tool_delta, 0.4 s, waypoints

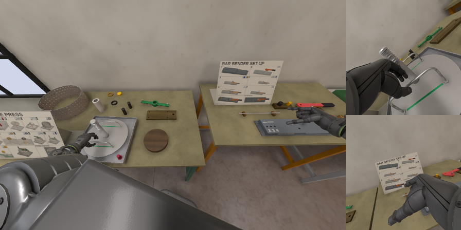R 494 382 301, -65 62 43, 56 0 83, 56, tips 13 -7 104, 13 86 105, 6 37 62, -9 34 55, -18 33 50. L -463 633 304, 2 94 33, -5 33 -94, 21, tips 13 -23 105, 20 -56 106, 5 -56 105, -9 -34 55, -18 -32 50. Base. Head 21 52. Camera 759, 0 78 62, 100 0 0

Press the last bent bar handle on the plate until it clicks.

R500500499500500500499t500500500i500499500m500500500r500500500l501500499 L500500500500500500501t500501500i500500500m500500500r500500499l500500500 B500500500 E499500
